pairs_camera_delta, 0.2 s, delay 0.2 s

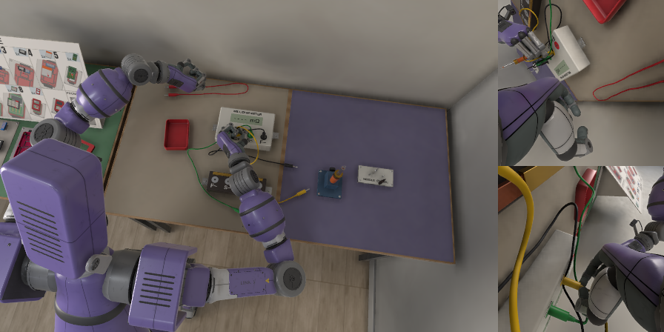R -34 -127 1089, 40 -71 58, -91 -40 12, 0, tips 15 39 105, 19 55 109, 7 44 64, -10 41 57. L -161 -313 1083, 49 -64 59, -63 -73 -27, 10, tips 18 -29 107, 18 -65 108, 7 -43 74, -10 -40 66. Base. Camera 1068, 1 -33 -94

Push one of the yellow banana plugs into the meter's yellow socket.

R: position x=+1 y=+3 z=+10 rotation rx=-1.1 ry=+0.1 rz=+0.1 thumb thumb_x=+4 thumb_y=+9 thumb_z=-5 index index_x=+3 index_y=-13 index_z=-9 middle middle_x=+0 middle_y=+0 middle_z=-1 ring ring_x=+0 ring_y=+1 ring_z=+0 | L: position x=+1 y=-1 z=+1 rotation rx=+0.0 ry=-0.1 rz=+0.0 thumb thumb_x=+0 thumb_y=+1 thumb_z=+0 index index_x=+0 index_y=+0 index_z=+0 middle middle_x=+0 middle_y=+0 middle_z=+0 ring ring_x=+0 ring_y=+0 ring_z=+0 | base forward=+0 left=+0 turn_left=+0.0
